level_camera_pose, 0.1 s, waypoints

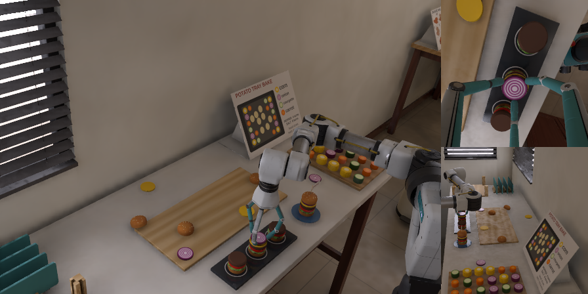R 219 1032 1083, 0 100 0, 59 0 -81, 49, tips 0 -31 199, 27 15 199, -27 15 199. Base. Camera 1113, 5 54 84, 100 -9 0
R555758521500600500559500419049t500500500i500500500m500500500 B500500500

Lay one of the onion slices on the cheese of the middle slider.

R555759520500600500560500420050t500499500i501500500m500501500
